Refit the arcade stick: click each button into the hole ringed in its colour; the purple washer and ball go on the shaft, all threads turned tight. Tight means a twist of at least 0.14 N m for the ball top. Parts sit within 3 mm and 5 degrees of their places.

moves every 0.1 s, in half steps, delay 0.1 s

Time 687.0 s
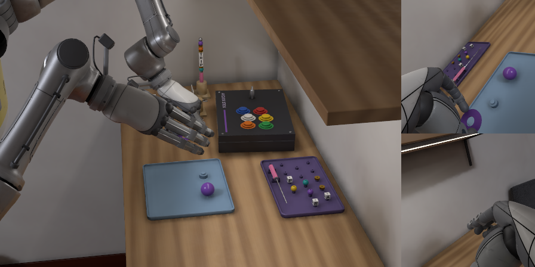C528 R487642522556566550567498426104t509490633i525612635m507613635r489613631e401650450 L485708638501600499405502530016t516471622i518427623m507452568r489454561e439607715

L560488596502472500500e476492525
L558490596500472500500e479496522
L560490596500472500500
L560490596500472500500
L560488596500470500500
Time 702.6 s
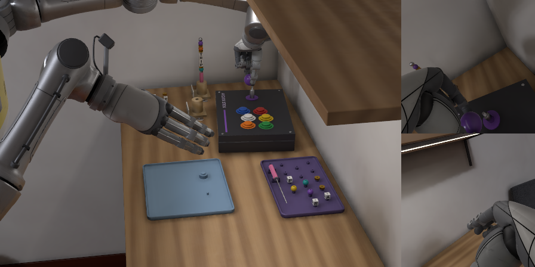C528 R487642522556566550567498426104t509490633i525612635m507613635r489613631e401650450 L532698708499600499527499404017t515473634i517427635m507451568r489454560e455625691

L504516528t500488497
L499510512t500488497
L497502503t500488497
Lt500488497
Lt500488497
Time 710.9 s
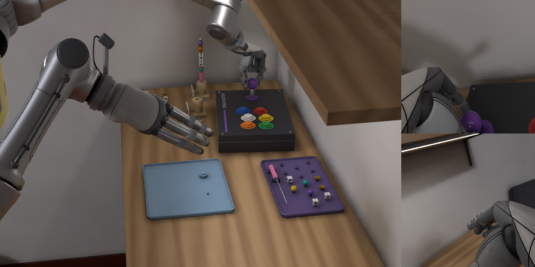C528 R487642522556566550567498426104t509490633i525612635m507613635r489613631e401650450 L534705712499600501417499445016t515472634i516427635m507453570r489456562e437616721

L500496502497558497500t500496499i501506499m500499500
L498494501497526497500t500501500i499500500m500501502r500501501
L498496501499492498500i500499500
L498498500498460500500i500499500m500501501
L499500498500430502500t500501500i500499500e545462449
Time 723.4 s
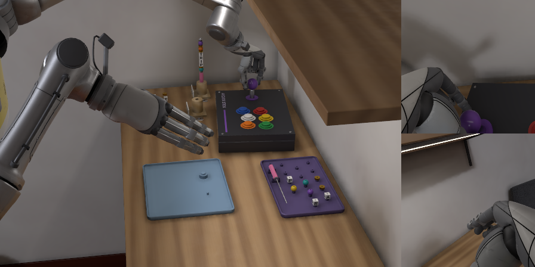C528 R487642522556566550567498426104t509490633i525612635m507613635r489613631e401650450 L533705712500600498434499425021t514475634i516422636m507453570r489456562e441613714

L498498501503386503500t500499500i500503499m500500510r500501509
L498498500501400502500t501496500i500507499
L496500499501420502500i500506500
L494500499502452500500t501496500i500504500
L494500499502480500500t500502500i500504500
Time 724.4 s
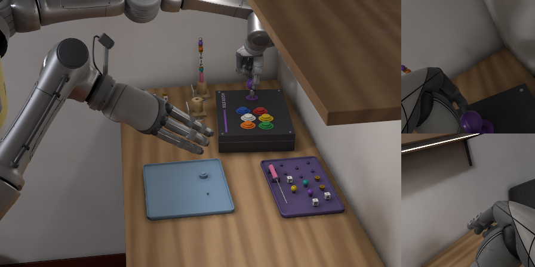C528 R487642522556566550567498426104t509490633i525612635m507613635r489613631e401650450 L533705713500600500527500404018t515474634i517427635m507453578r489456570e456631688

L496496501499578498500t500496499m500500497r500500497
L496496501499598498500t500495499i501506499m500500497r500500497
L496496499498610500500t500494499i501508498m500500497r500500497
L498498500498612500500t500493499i501509498m500500497r500499497
L498496500499612498500t500492499i502511498m500500497r500499497e443486579
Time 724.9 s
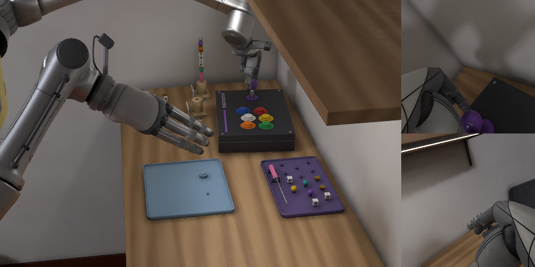C528 R487642522556566550567498426104t509490633i525612635m507613635r489613631e401650450 L533705713499600500458500409017t515473634i516426635m507453573r489457565e446615707

L497496497499610498500t500492498i502512497m500500497
L497496497499596498500t500492498m500499497r500499498
L498496500499580498500t500494498i502511497
L500496502499552498500t500498500i501505499m499500500
Lt500500501i500499500m500501502r500501501
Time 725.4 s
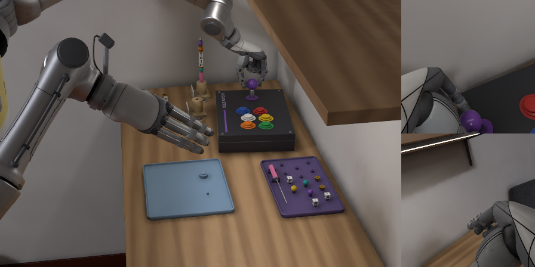C528 R487642522556566550567498426104t509490633i525612635m507613635r489613631e401650450 L533705713499600501403499476017t515471633i516426635m507452568r489455561e432618726

L497496497498484500500t500500501
L497498497498452500500t500500499
L499500498498424501500t500501499i500499500
L499500504500402502500t500502499i500498500
L499498504502388500500t499503500i500497500
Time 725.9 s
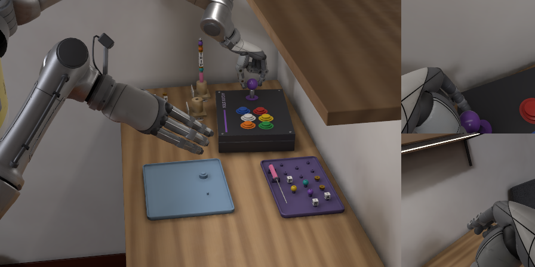C528 R487642522556566550567498426104t509490633i525612635m507613635r489613631e401650450 L533705712500600499410499457019t515473634i516423635m507453570r489456562e435615722

L499496504504386501500
L500496502504386501500t499502500m500500504r500500504
L498498501501386502500t500501501i501501500m499500510r500501509
L498500501501398502500t500497501i500505500
L496500501501416502500r500500505
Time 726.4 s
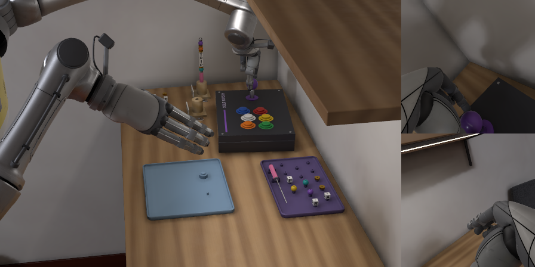C528 R487642522556566550567498426104t509490633i525612635m507613635r489613631e401650450 L534705713501600499487499401023t514476634i516421635m507453575r489456566e450619701

L494500499501448502500t501495500i500505500
L494498499502478500500t500499500i500505500
Li500503500
Lt500495499i500505499
L496500501t501489498i501508498m500500497r500500497
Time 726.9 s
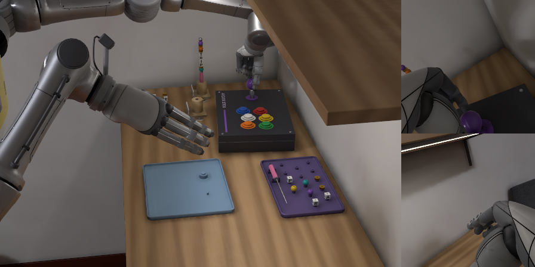C528 R487642522556566550567498426104t509490633i525612635m507613635r489613631e401650450 L534705713500600500528500404019t514474635i516425636m506453580r489457571e456630688

L496500501500520500500t501486497i501511497
L496498501500546500500t501487497m500500496r500500497
L495496503500576500500t501488497i501512497m500500497r500500497
L498496501500598500500t501488497m500500497r500500497e453430579
L496496501498608500500t501488497m500500497r500500497
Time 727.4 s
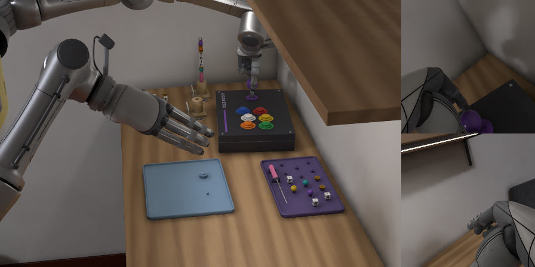C528 R487642522556566550567498426104t509490633i525612635m507613635r489613631e401650450 L534705713500600500497500400016t515472634i516426635m506453576r489456568e452622698

L496496501498612500500t501488497m500500497r500499497
L496496501499612498500t501488497m500500497r500499497
L496496499499610498500t500488497i502512497m500500497r500499497
L496496499499600498500t500489497m500500497r500499497
L498496501499584498500t500490498
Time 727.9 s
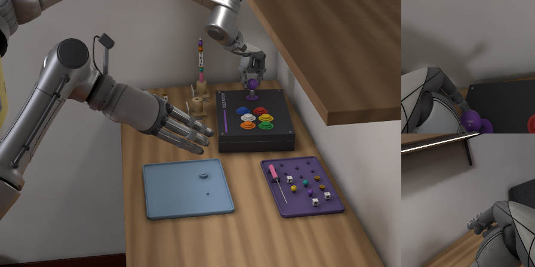C528 R487642522556566550567498426104t509490633i525612635m507613635r489613631e401650450 L533705712499600501416499446016t515471634i516425635m507453571r489455563e437614719

L500494502497554497500t500496499i501506499m500500499r500499500
L500494502497524497500t500501500i499500500m500500502r500501502
L498496500498488500500i500499500
L498498500500456500500i500499500
L499498498500430500500t500500499i500499500e544454442
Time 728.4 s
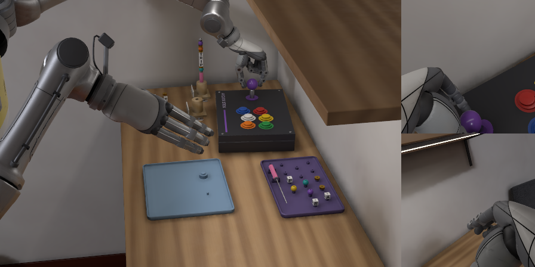C528 R487642522556566550567498426104t509490633i525612635m507613635r489613631e401650450 L533705713500600500402500481018t515473634i515424636m507453571r489455563e431620727

L500498500500408500500t500501500i500499500
L500496502502394500500t499504500i500496500
L499496504502388500500
L498498501501386502500i500498500
L498500501501386502500t499502500m500500504r500501504
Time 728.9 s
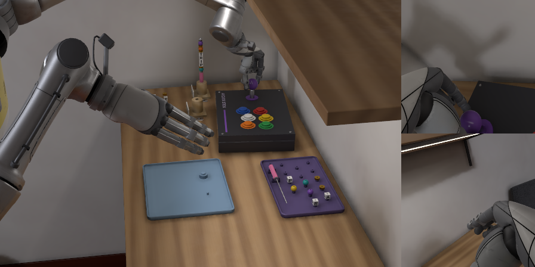C528 R487642522556566550567498426104t509490633i525612635m507613635r489613631e401650450 L534705713501600499445499416023t514475634i516420636m507453571r489456563e443613711

L498500500501396502500t501497501i501505500m500500509r500501509
L496500499501414502500t501496501i501506500
L494500499501440502500i501506500
Lt500499500i500506500
L494498501502492500500i500503500
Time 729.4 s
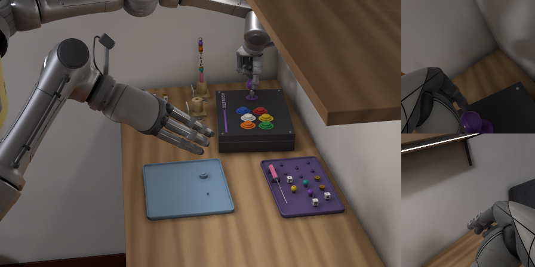C528 R487642522556566550567498426104t509490633i525612635m507613635r489613631e401650450 L534705713500600499524499403019t514474635i517425636m507453580r489457571e456629690

Lt501494499i500505499r500500499
L496500501500500500500t501488498i501508498m500500497r500500497
Lt501487497i501509497
Lt501492498i501506498m500500496r500500497
L496498501500514500500t500494499i500505499m500500497r500500497
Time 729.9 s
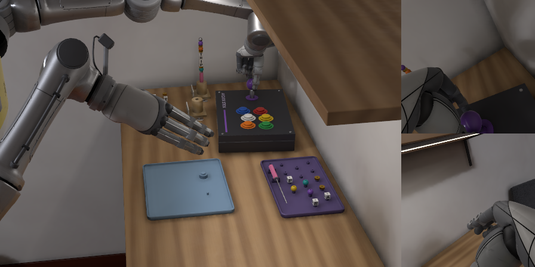C528 R487642522556566550567498426104t509490633i525612635m507613635r489613631e401650450 L534705713500600500527500404017t515472635i517426636m507453578r489457569e456631688

L496498501500540500500m500500497r500500497
L497498503500570500500t500495499m500500497r500499497
L495496503500594500500t500494499m500500497
L496498501499608498500t500492498i501507498m500500497r500499498
L496498501499612498500t500491498i501508498m500499497r500499498e444456583
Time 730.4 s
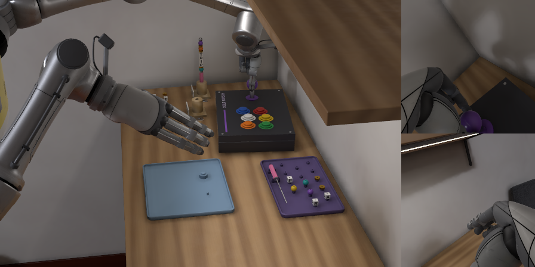C528 R487642522556566550567498426104t509490633i525612635m507613635r489613631e401650450 L534705713499600501483500401017t515473635i516426635m507453573r489456565e450618701

L498496500498612500500t500490498i501509498m500499497r500499497
L498496500498612500500t500490498i501511498
L498496500499602498500t500489497i502512497m500500498r500499498
L498496501499586498500t500490497i502513497r500499498
L500496502497560497500t500494499i501507499r500500499
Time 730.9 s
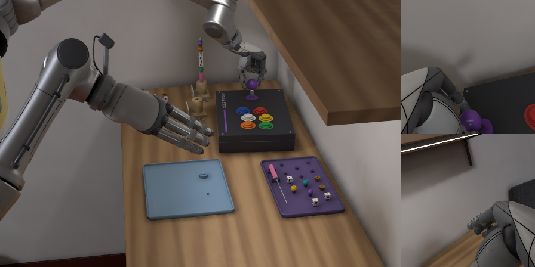C528 R487642522556566550568498426104t509490633i525612635m507613635r489613631e401650450 L533705712499600501409499459016t515471634i516425635m507452569r489455562e435614722

L500494500497530497500t500499500i500501500m500500501r500501501
L498496500499496498500t500500501i500499500
L498498500498462500500t500500499i500498500
L499498498500434500500t500500499
L499498498500412500500t500501500i500499500
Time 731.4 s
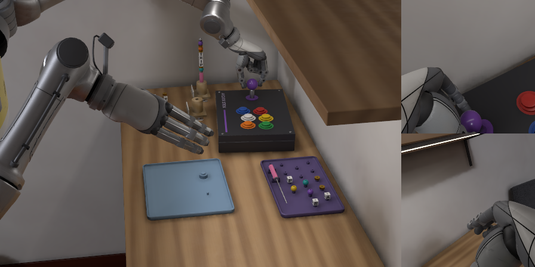C528 R487642522556566550567498426104t509490633i525612635m507613635r489613631e401650450 L533705713500600499403500474019t515473635i516424635m507452569r489455562e432618725

L500496502502398500500t499504500i500496500e565478414
L499498504502388500500
L500496502501386502500t499504500m500500502r500500501
L498498501501386502500i500501500m500501506r500501505
L498498501501394502500t501496500i501504500m500501510r500502509
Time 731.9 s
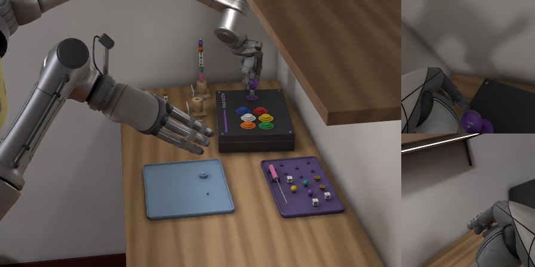C528 R487642522556566550567498426104t509490633i525612635m507613635r489613631e402650450 L534705713501600499460499408025t514476634i516420636m507452570r489455562e446614707

L496500499503410503500t501494500i501506500r500501508
L494500499501434502500i501506500m500500505
L494500499502464500500t500501500i500505500
Lt500502500i500505500
Lt500496499i500503499
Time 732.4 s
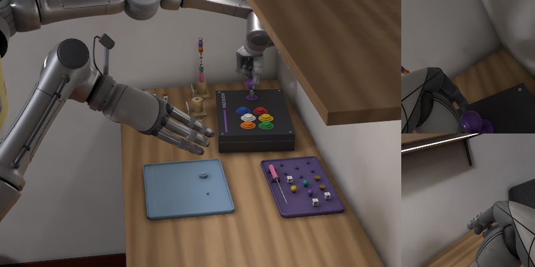C528 R487642522556566550567498426104t509490633i525612635m507613635r489613631e401650450 L534705713500600500527500404019t515474634i517425636m507453580r489456571e456630688

Lt501491498i501507498m500500498r500500498
L496500499500510500500t500493499i500504499m500500496r500500497
L496498501500536500500t500494499i500505499r500500497
L498498501500564500500t500495499m500500497r500500497
L496496501498590500500t500496499i501506498m500500497r500500497
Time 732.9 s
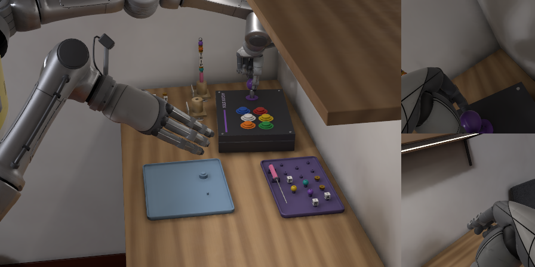C528 R487642522556566550567498426104t509490633i525612635m507613635r489613631e401650450 L534705713500600500517500401017t515473634i516426635m507453577r489456569e455626691

L496496501498606500500t500494499i501507498m500500497r500500497
L496496501498612500500t500493499i501508498m500500497r500500497
L498496500499612498500t500492498i501509498m500500497r500499497e442474581
L498496500499610498500t500491498i502511498m500500497r500499497
L496496499499604498500t500491498i502512497m500500497
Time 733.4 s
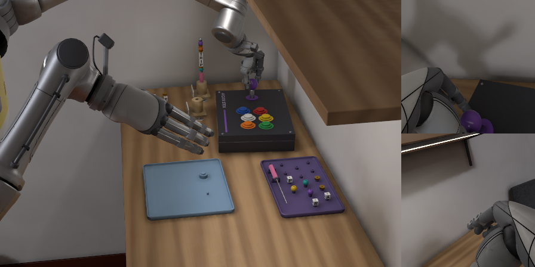C528 R487642522556566550567498426104t509490633i525612635m507613635r489613631e401650450 L533705713499600500433500426016t515472634i516426635m507453572r489456564e442612713

L498496500499590498500t500491498i502513497m500499497r500499498
L500494500499568498500t500495499i501509498m500500499
L500494500499536498500t500499500i500502500m500500501r500500501
L498496500499502498500t500501500i500499500
L499496498498468500500
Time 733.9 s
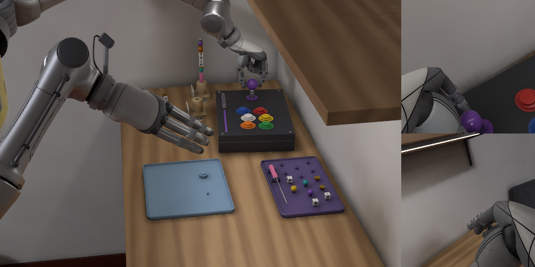C528 R487641522556566550567498426104t509490633i525612635m507613635r489613631e401650450 L533706713499600501401499485017t515472634i516426635m507453569r489455562e431620727

L499498498498440500500i500499500m500500501
L498500500500414500500t500501500i500499500
L497498503502398500500t499503500i500497500e563474416
L499496504502390500500i500497500
L499496504502386500500m500500501r500501501
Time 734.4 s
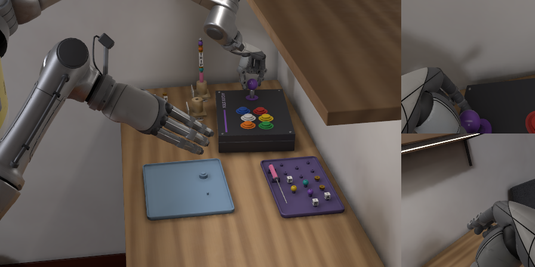C528 R487642522556566550567498426104t509490633i525612635m507613635r489613631e401650450 L533706712500600499424499435020t515474634i516423635m507453571r489455563e440612716

L498498501501386502500t500502500m500501505r500501504
L496500501503390503500t500498500i500503500m500500509r500501508
L496500499503406503500t501495500i500505500
L496500499501428502500t501496500i500505500
L494500501500460500500t500499500i500505500
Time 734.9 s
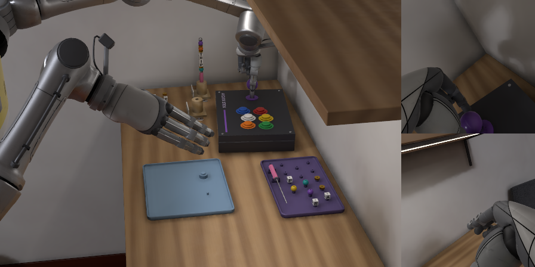C528 R487642522556566550567498426104t509490633i525612635m507613635r489613631e401650450 L534705713500600500510500400020t514475634i516423636m507453579r489456570e454624694

Lt500502500i500506500
L493498503502498500500t500497499i500504499
Lt501491498i501507498m500500498r500500498
Lt501486497i501510497m500500496r500500497
L496498499500506500500t501488498r500500497
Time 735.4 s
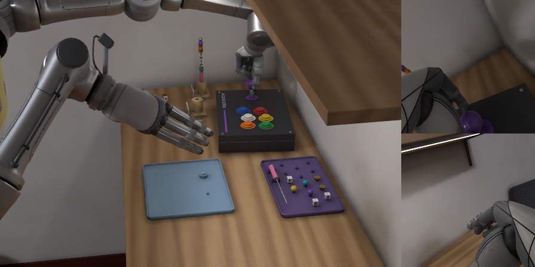C528 R487642522556566550567498426104t509490633i525612635m507613635r489613631e401650450 L534705713500600500527500404018t515474634i516427635m507453580r489456571e456630688

L498496501500530500500t501489498m500500497r500500497
L498496501500558500500t501490498i502511497m500500497r500500497
L496496501499584498500t501490498m500500497r500500497
L496496501499602498500t501489498m500500497r500500497
L498496500498610500500t500489498m500500497r500499497e447448580
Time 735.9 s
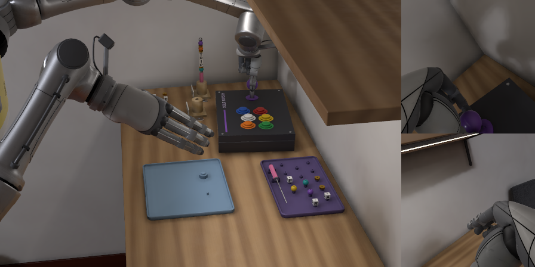C528 R487642522556566550567498426104t509490633i525612635m507613635r489613631e401650450 L534705713500600500490500400016t515472634i516427635m507453574r489456566e451619698

L498496500500614500500t500489498m500500497r500499497
L496496499499612498500t500490498m500500497r500499497
L496496499499606498500t500490498m500500497r500499498
L498496500499592498500t500491498m500499498
L500494500499574498500t500494498i501509498
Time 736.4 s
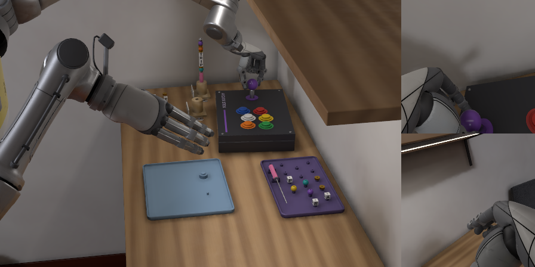C528 R487642522556566550567498426104t509490633i525612635m507613635r489613631e401650450 L533706712499600500412499453016t515471634i516425635m507452569r489455561e437613720

L500494502499542498500t500498500i500503500m500500501
L498496501499510498500t500499500i500499500
L498496500498474500500t500499500r500501501
L499498498498444500500t500500499i500499500
L499500498500418500500t500501500i500499500
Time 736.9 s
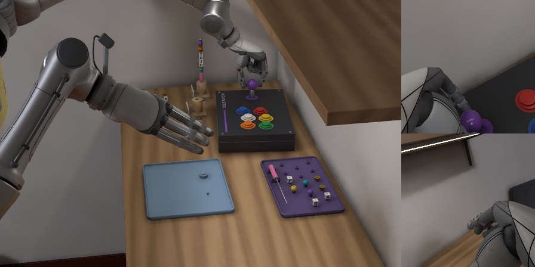C528 R487642522556566550567498426104t509490633i525612635m507613635r489613631e401650450 L533705713499600500402499478018t515472634i516424635m507452569r489455561e432618726

L500498500500402500500t499503500i500497500e563470416
L500496502502392500500i500496500
L499496504504388501500t499504500i500498500m500501502r500500502
L497498503503386503500m500501506r500501505
L498500501501386502500t500498500i500502500m499500510r500501509
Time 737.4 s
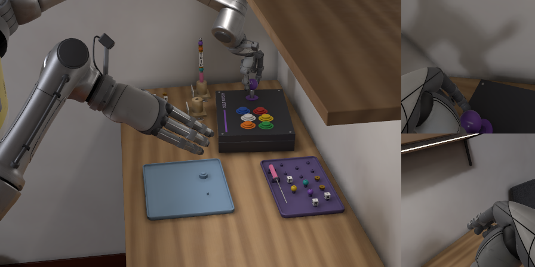C528 R487642522556566550567498426104t509490633i525612635m507613635r489613631e402650450 L534705713501600499452499412023t514476634i516420635m507453570r489455562e445612707

L496500501501400502500t501495500i500505500
L494500499501422502500i500505500
L494500499502454500500t500501500i500505500m500500502
L494500501502482500500t500501500i500506500
Lt500498500i500503500
